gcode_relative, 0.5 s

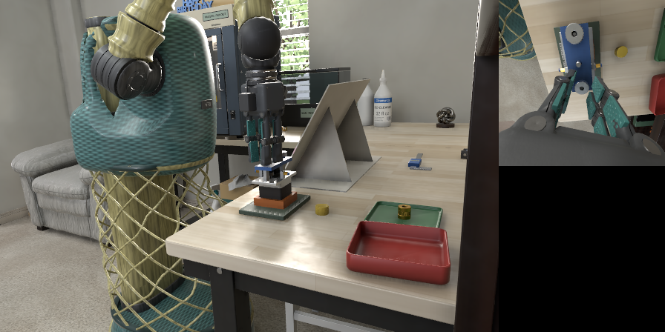R 557 -318 894, 0 0 -100, 90 -44 0, 31. Camera 902 -1020 1054, -47 85 -23, 88 47 -6

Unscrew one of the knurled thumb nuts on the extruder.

G91 G1 X0.2 Y-0.3 Z0.2 A0.0 B0.0 C9.3 S11.5
